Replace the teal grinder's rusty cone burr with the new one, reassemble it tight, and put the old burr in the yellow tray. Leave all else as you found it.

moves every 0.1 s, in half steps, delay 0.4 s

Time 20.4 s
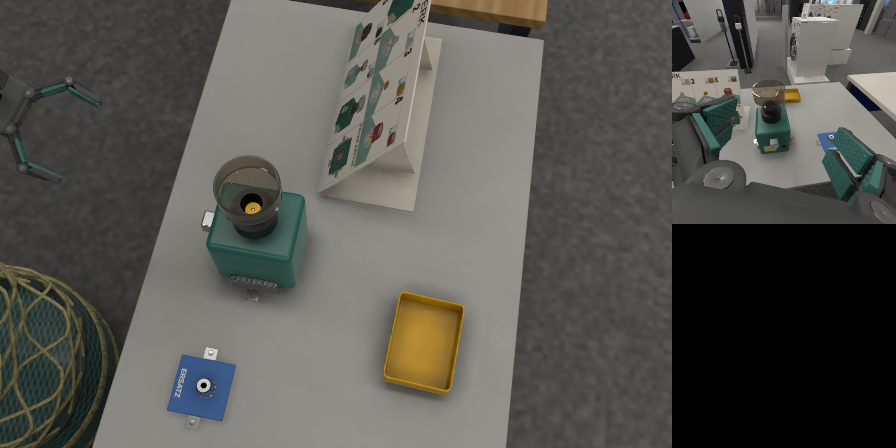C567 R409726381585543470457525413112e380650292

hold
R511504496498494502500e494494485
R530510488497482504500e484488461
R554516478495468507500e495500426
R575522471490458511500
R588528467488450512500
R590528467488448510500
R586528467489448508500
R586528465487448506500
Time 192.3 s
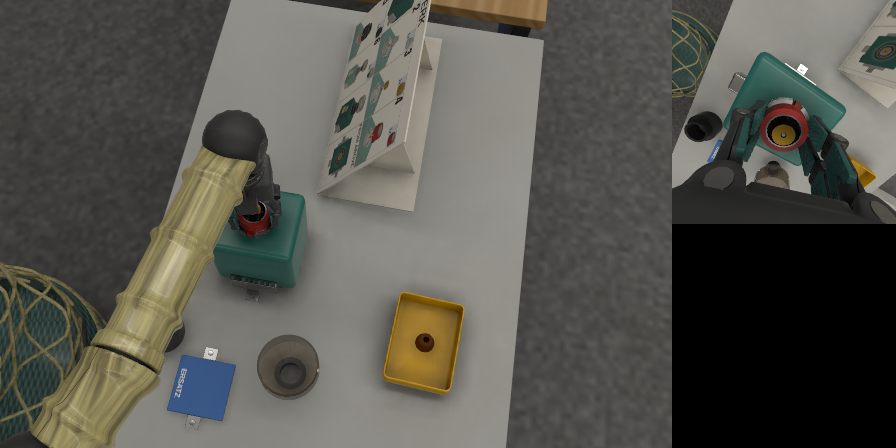C567 R467771374500600499600500509053e419706265

R497506504
R495506503
R493506505
hold
R493506505
R491506507
hold
R493506505500500500500
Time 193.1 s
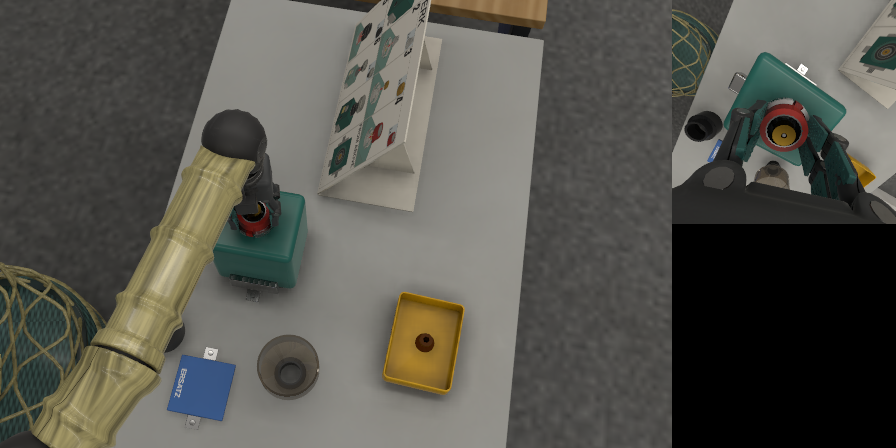C567 R467771374500600499600500510053e419706265

R495504503502502500500
R500506502
R502506500
R504506499500500500500
R504504499500498500500
R505506497
hold
R502506498
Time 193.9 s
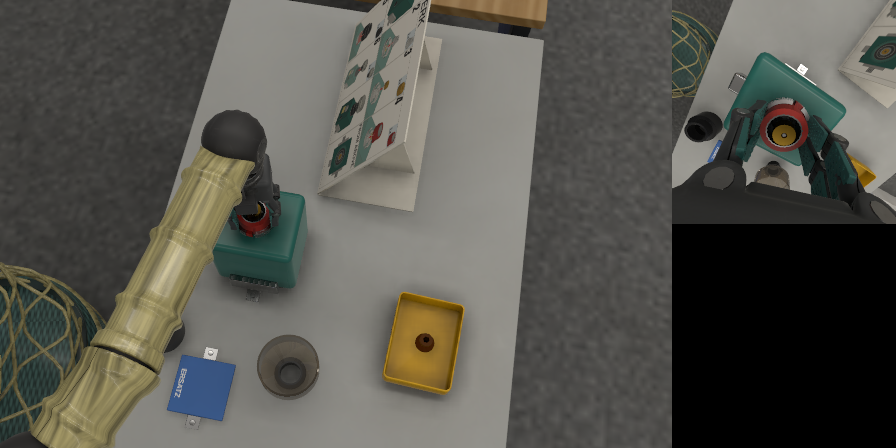C567 R467771374500600499600500509053e419706265

R502506500
R504506501
R506506503
hold
R508506503
R510506503
R508504501
R504502501
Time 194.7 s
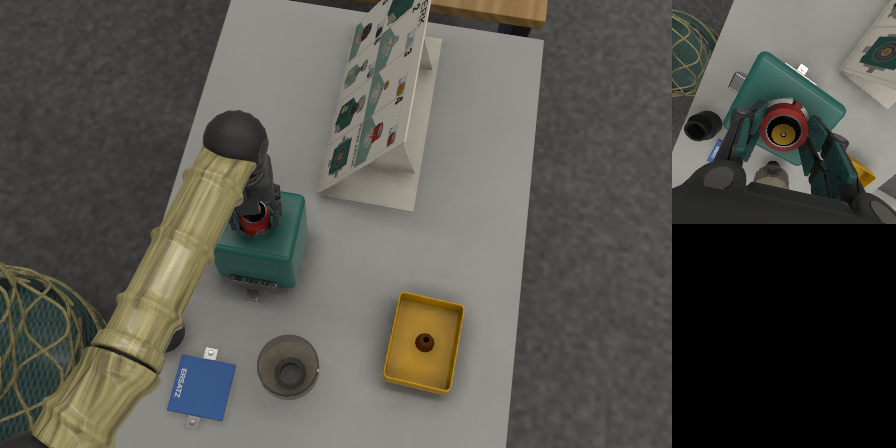C567 R467771374500600499599500510053e419707265

R500500498
R496500497
R494502497500502498500
R494504499
R494506499
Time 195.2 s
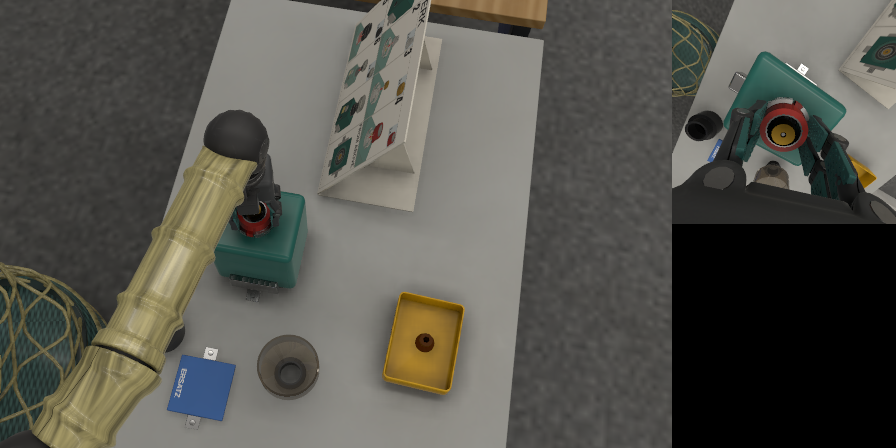C567 R467771374500600499599500510053e419707265

R496506501
R498506502500498502500
hold
R498506500
R498506498500502500500
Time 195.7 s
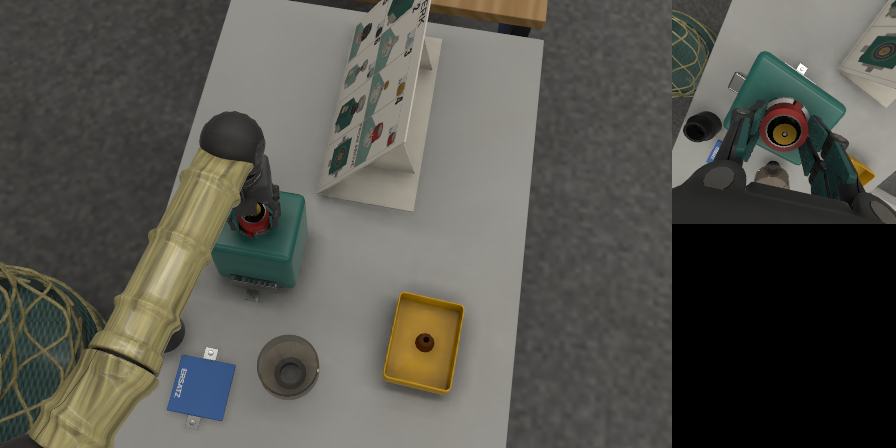C567 R467771374501600500600499509053e418706264

hold
R498506498500498500500
R498506498500494500500
hold
R499506496498500500500
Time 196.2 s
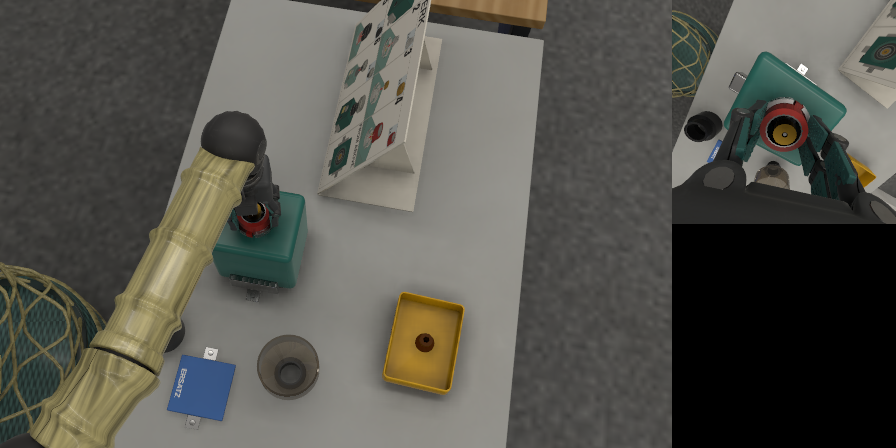C567 R467771374500600500600500509053e418706264

R497506495498506500500
R499506496
R497506495500500500500
R497506495500494500500
R495506495
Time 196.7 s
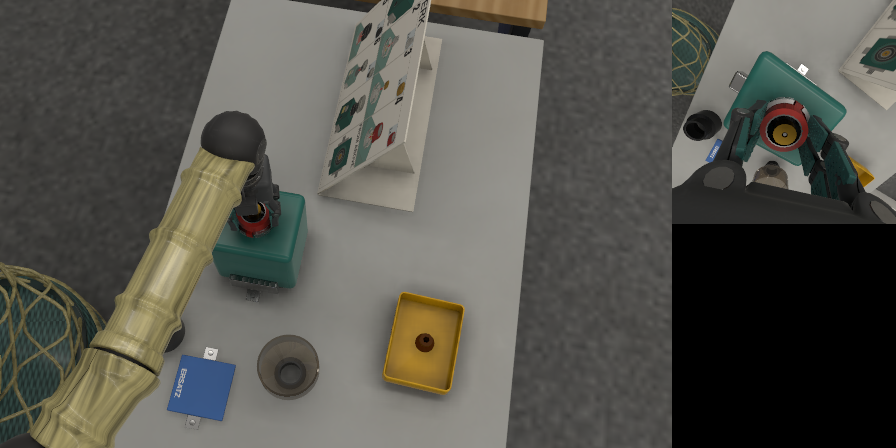C567 R467771374501600500599499511053e419706264

hold
R496506497498504502500
R498504500
R500500502498504502500
R501500504500502500500
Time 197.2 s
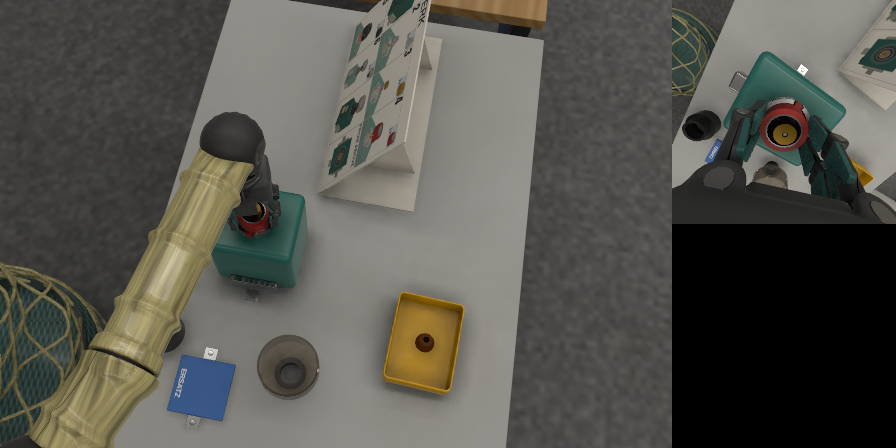C567 R467771374501600500599499511053e418706263

R503500505
R504504503
hold
hold
R502506502
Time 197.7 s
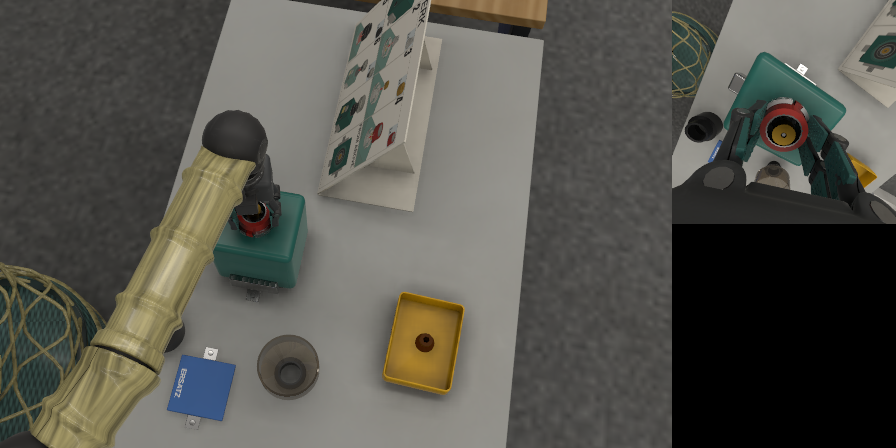C567 R467771374500600499600500509053e419706264

R500506500
R502506502500502498500
R503506505500500498500
R504506503500496500500
R504506503500494498500
hold
R505506505500504500500
R506506503500506500500
R506506501
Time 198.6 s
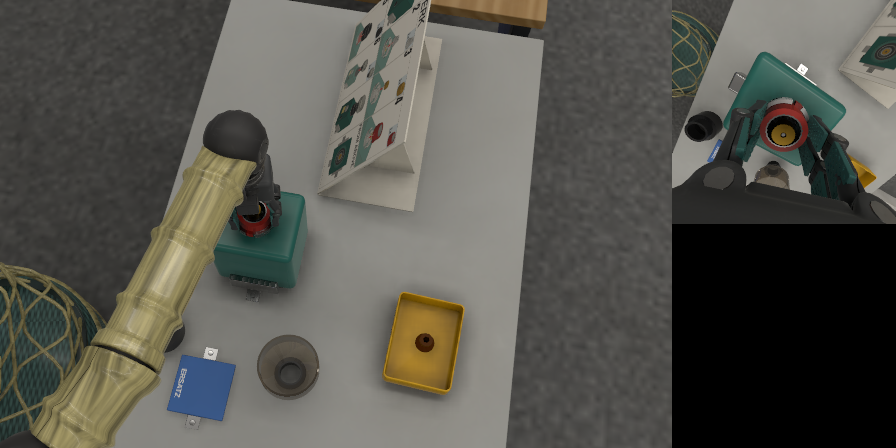C567 R467771374500600499599500510053e419706265

hold
hold
R502500500500500500500
hold
hold
hold
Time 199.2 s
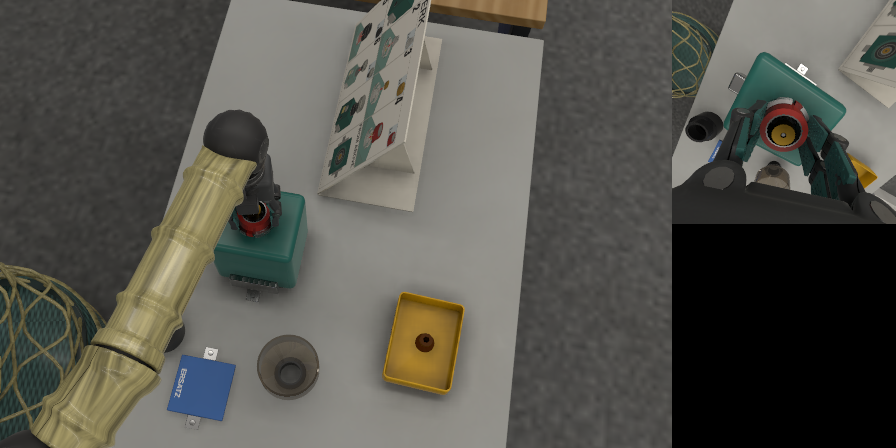C567 R467771374500600499600500509053e419706265

R500500500
hold
hold
hold
R500500500500500500521
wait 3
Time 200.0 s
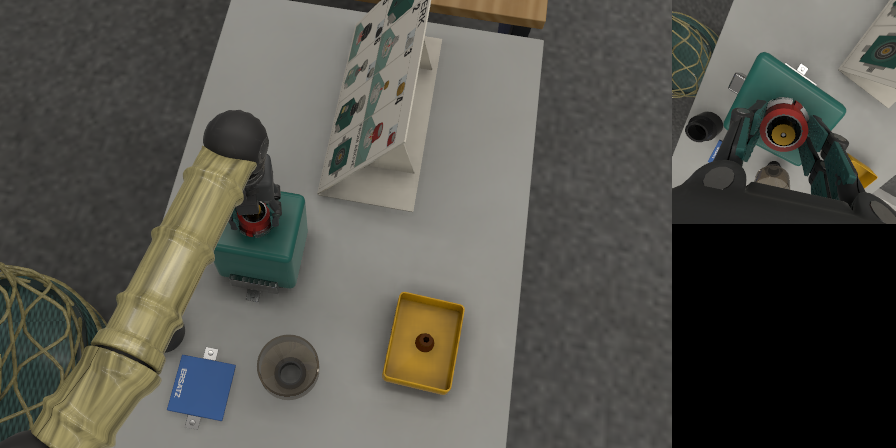C567 R467771374500600499600500509053e419706265

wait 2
R502478500500498498500
R502456498500496498500
R484446485500484498500
R461454466500472500503
R438472444500462500500
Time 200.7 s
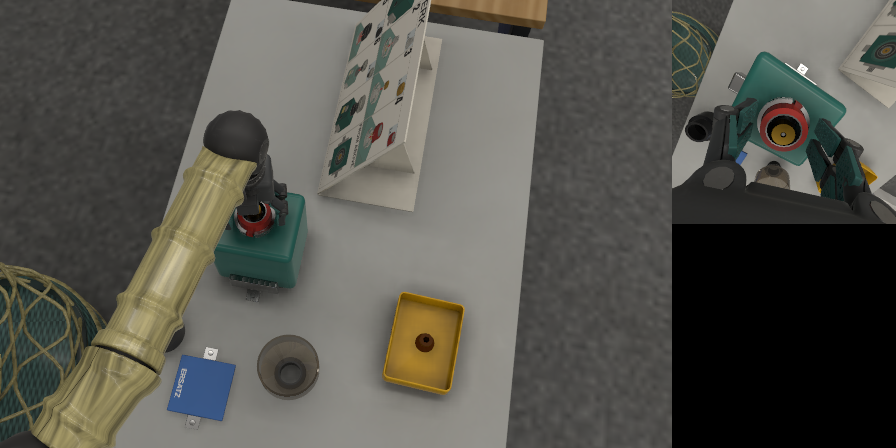C567 R467771374500600499600500509074e419706264

R423490432500456500500
R416498426500454500500
R415500424500452502500
R415506424500452502500
R416518426498452502500e469528414
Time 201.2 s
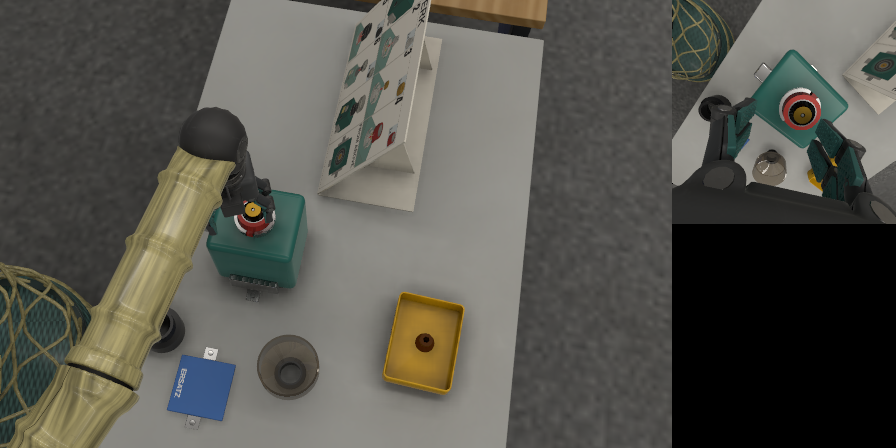C567 R460761367501600500596499528077e414702256

R423540434498452502500
R432562441499454504500
R446582453499454504500
R459596465500452502500
R473606480498452502500
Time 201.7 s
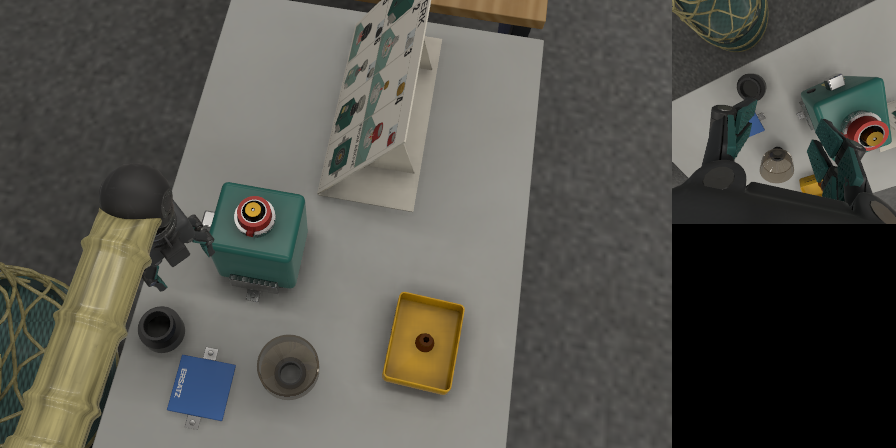C567 R437762347502600501575498566077e405705231

R484604487498456500500e510562485
R491584495500466500500e510554489
R496558497500476500500e507538493
R498534500500488500500e504520499
R500518500
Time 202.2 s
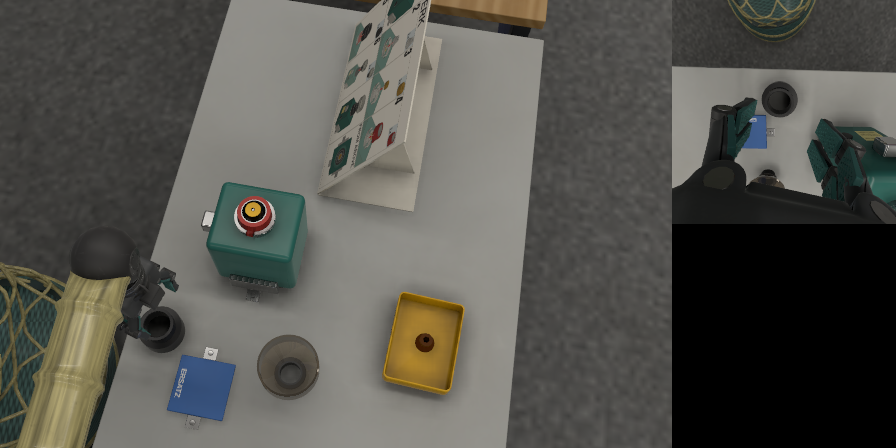C567 R424784336500600501540499592077e402718218

R500506500500500500500
hold
hold
R500516502
R498532500
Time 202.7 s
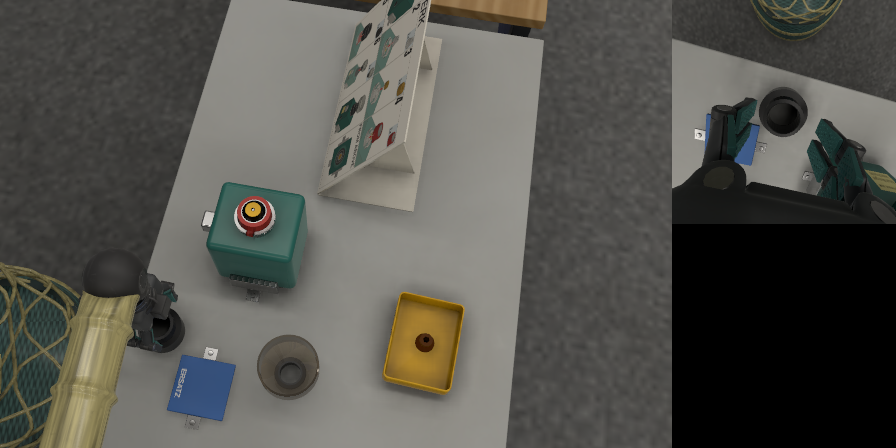C567 R423799335500600501522499598077e404728217

R498536500
R498530500
R498520500
R498512500
hold
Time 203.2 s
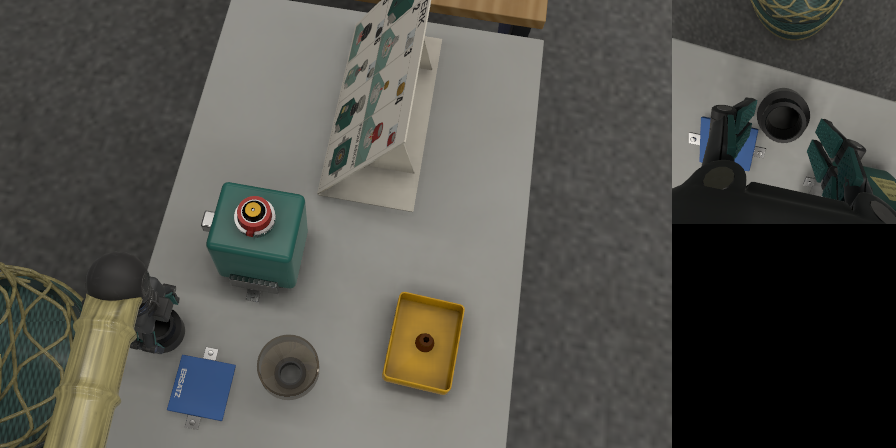C567 R423803335500600501522499598077e404729217

hold
R500500500500500500471
hold
hold
hold
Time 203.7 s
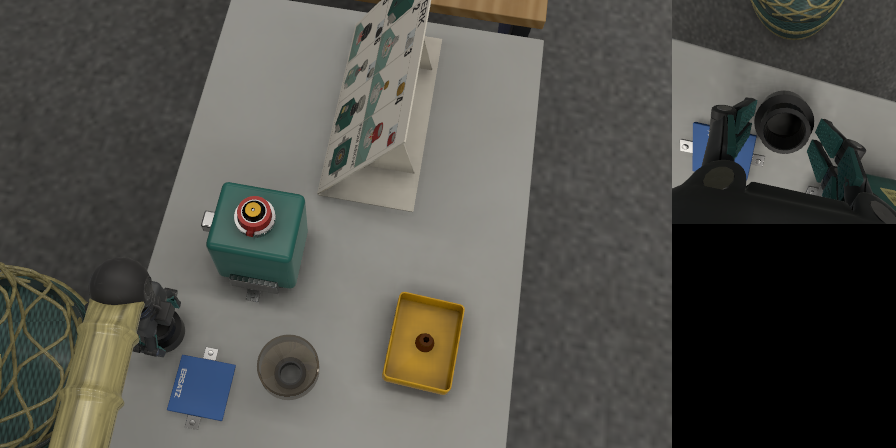C567 R423807335500600501522499598077e405731217

hold
hold
hold
R500500502500500500490
hold
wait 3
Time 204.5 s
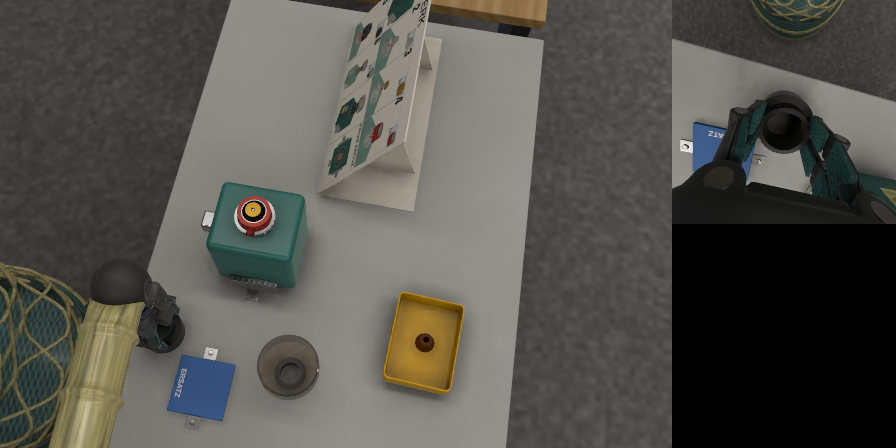C567 R423807335500600501522499598055e405731217

hold
R500476500500498500500
R500448500500496500500
R502418502500488500500e490466497
R503402505500480500500e490462498
R507396507500478500500e491456505
R511394510498478500500e495454509
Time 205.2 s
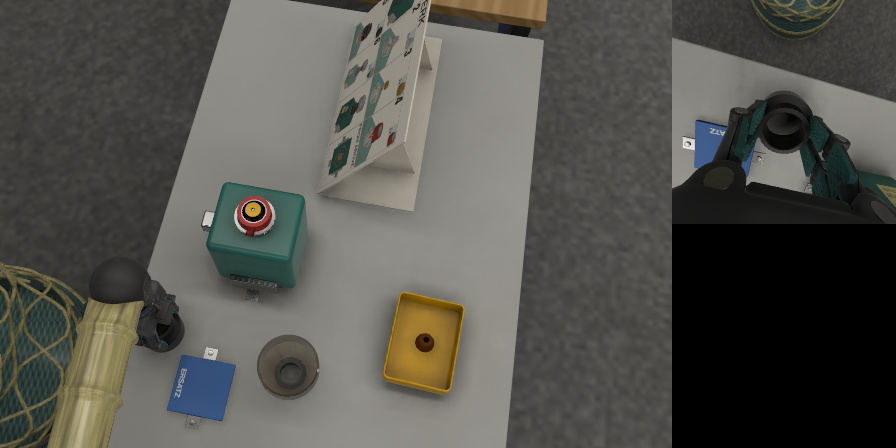C567 R423804335500600501521499598055e404730217

R514396514498476500500
R521398521500476502500
R530404529500478502500
R541410537500478500500
R553426549500476498500
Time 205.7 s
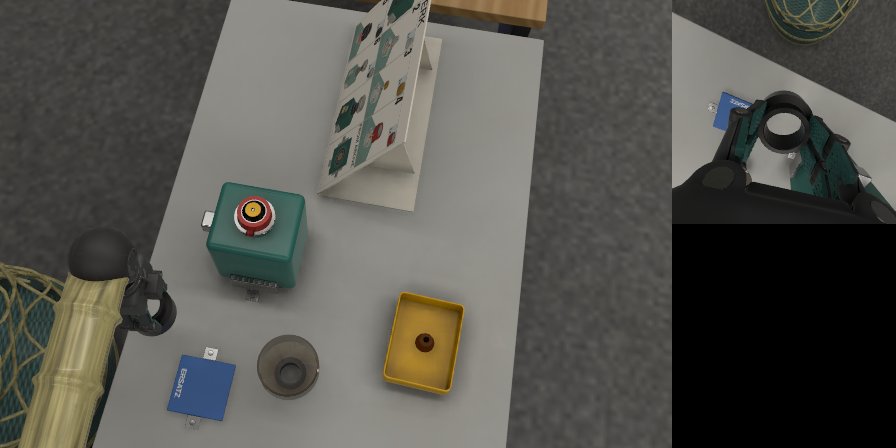C567 R425777336500600501503499600055e402720217

R562446558498476498500e534484570
R573468566498478498500
R578488571500478498500
R578498573500478498500
R578502573500478498500
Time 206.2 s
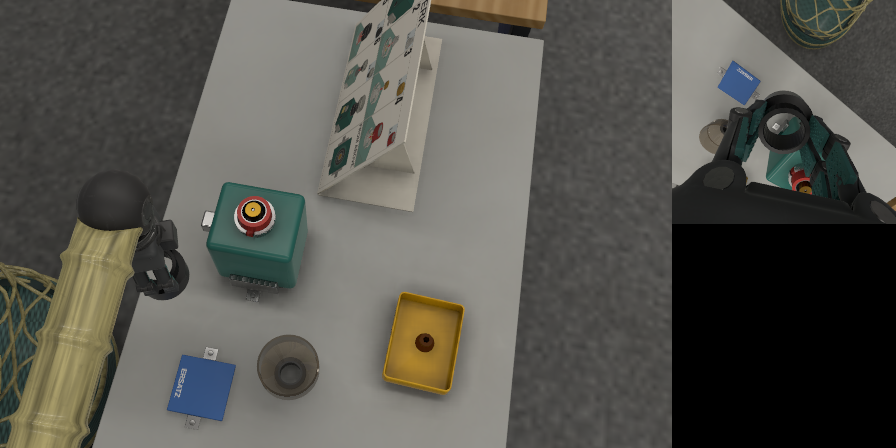C567 R435754346499600501481499598055e405709228

R578506571500478498500
R575512568500478498500
R559526552500482498500
R538538532501486496500
R518542513
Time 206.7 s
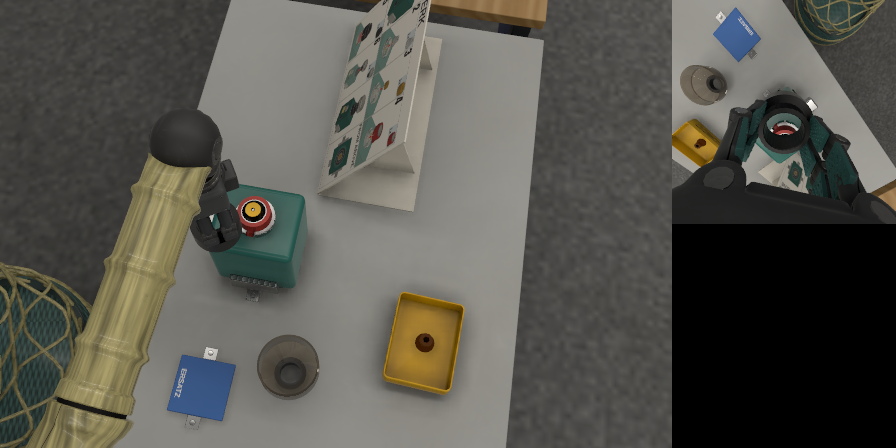C567 R456751365498600501461499592055e415709250

R503540505
R500530500
R500516500
R498506500
hold
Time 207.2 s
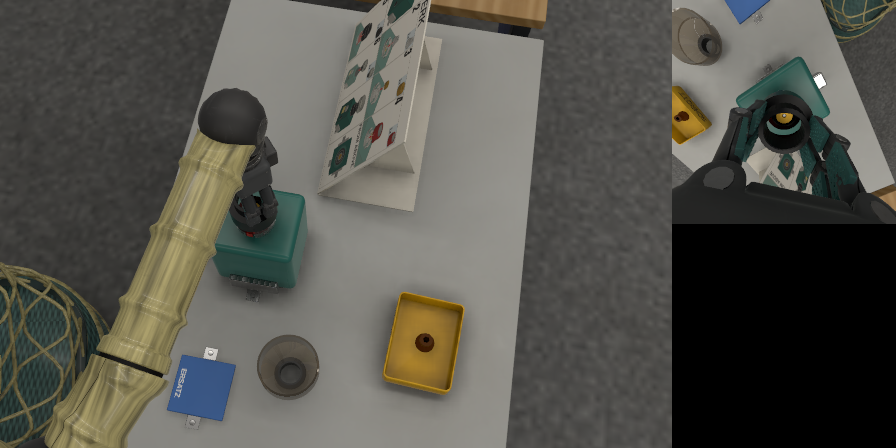C567 R467759374499600500449499586055e421713264

R500500500
hold
hold
hold
hold
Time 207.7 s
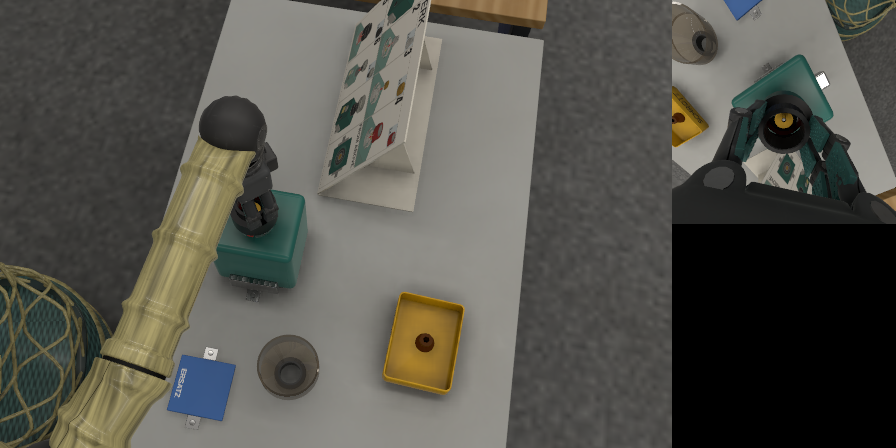C567 R467762374500600501449499586055e421715263

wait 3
R498500500
R498504500
R498506500
R500510500
R500510500
R500510502
R500510500
R500512500
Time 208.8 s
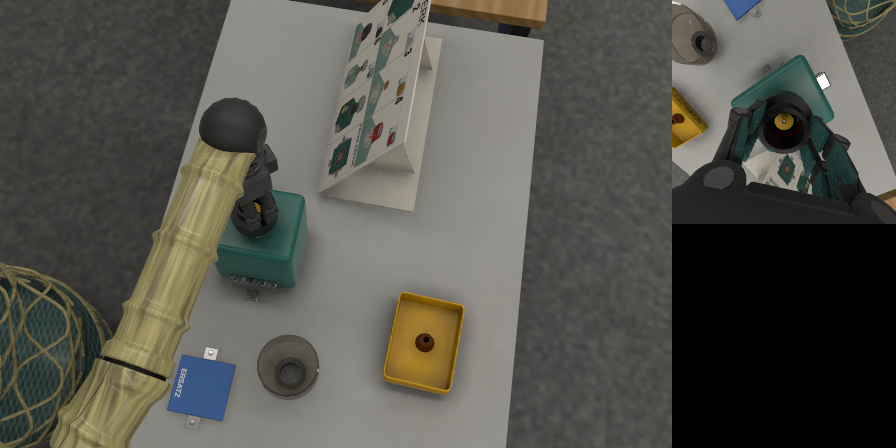C567 R467763374500600501450499586055e421715263

R500500500
hold
hold
hold
hold
hold
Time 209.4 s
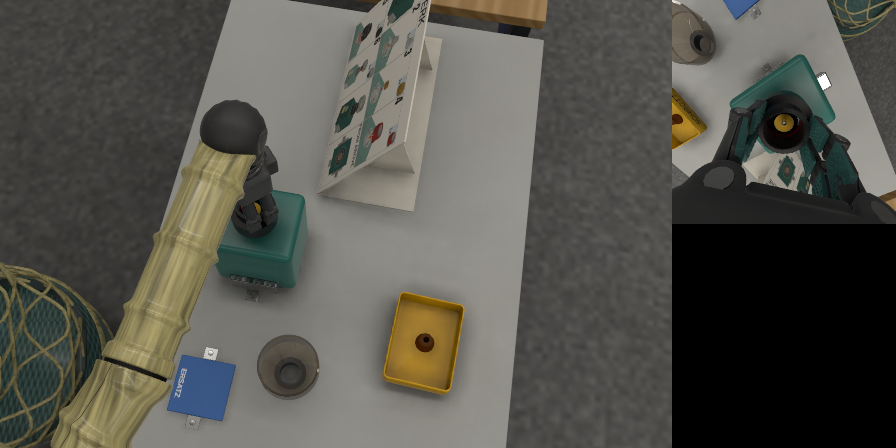C567 R467764374500600501449499586055e422716263

R500500500500544500500
R500500500500588500500
R500500500500606500500
R500500500502606502500
R500500502502606500500
R500500502502606500500
R500500502502606500500
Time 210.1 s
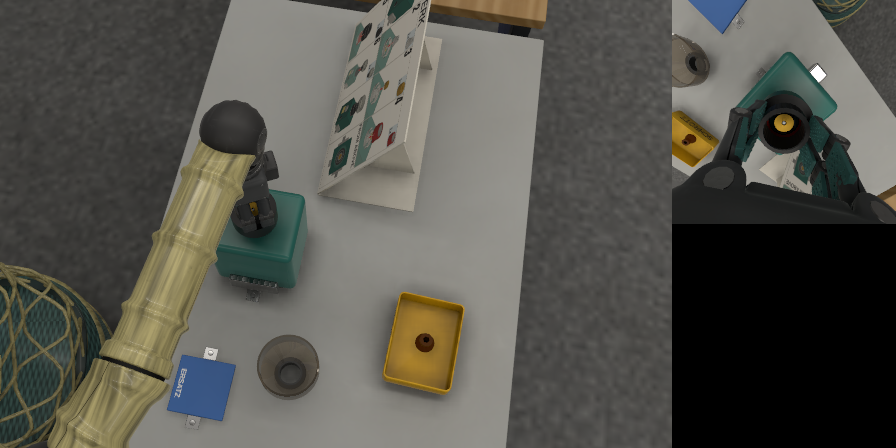C567 R467764374500600501479499598055e421714263

R500500502502606500500
R500500502502606500500
R500500502502606500500e491476505
R502500502502606500500
R502500502502606500500
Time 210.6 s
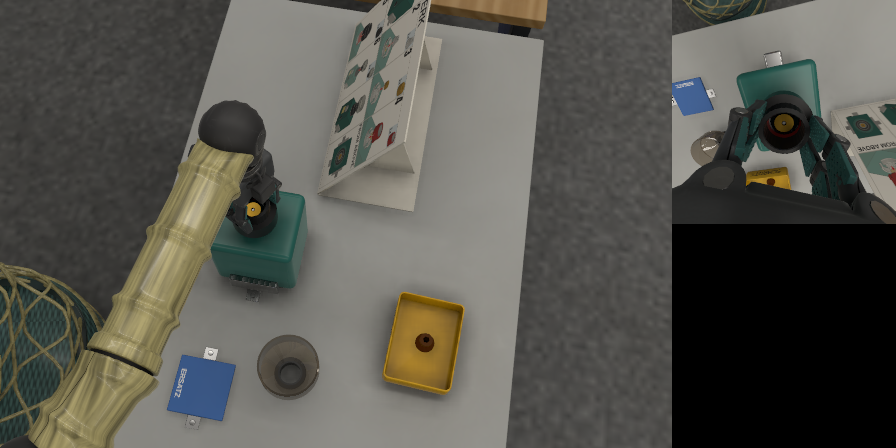C567 R467764374500600500570499571055e418706264

R502500502500606500500
R502500502500606500500
R502500502502606500500
R502500502502608500500
R504500503502608500500
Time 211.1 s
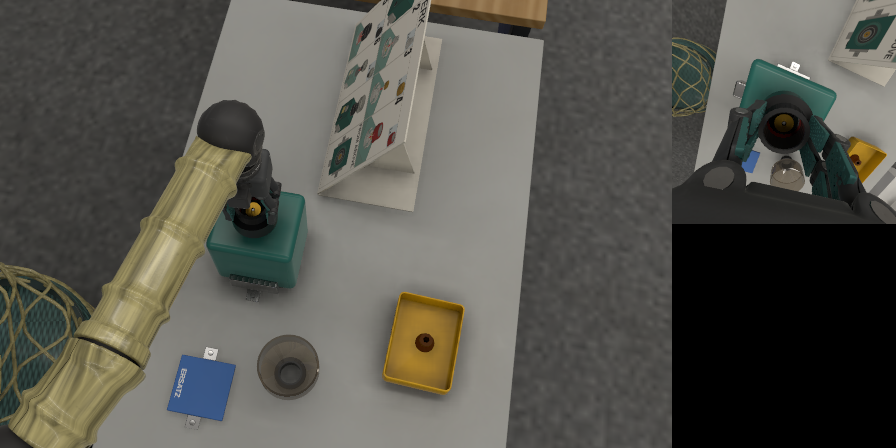C567 R467764374501600500598499480055e415698266

R504500503502610500500
R504500503502610500500
R504500501502612500500
R504500501502612500500
R504500501500612498500
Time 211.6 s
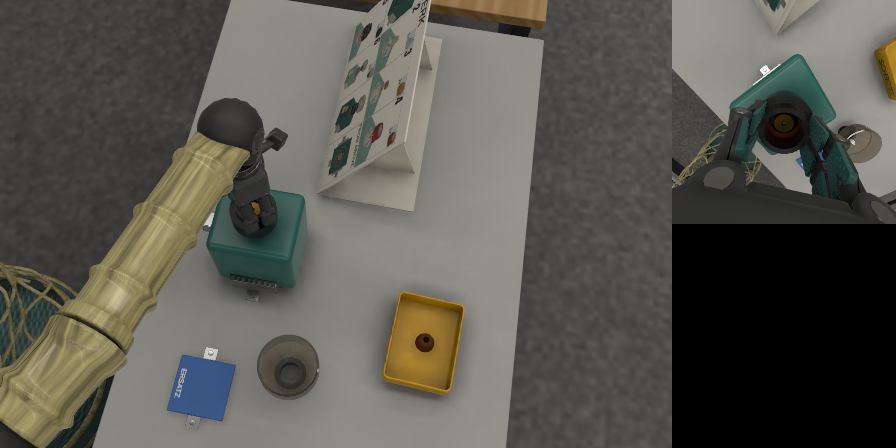C567 R467764374500600499537499407055e411688270

R502500500500612498500
R502502500500612498500
R502502500500596498500
R502500500500556498500
hold
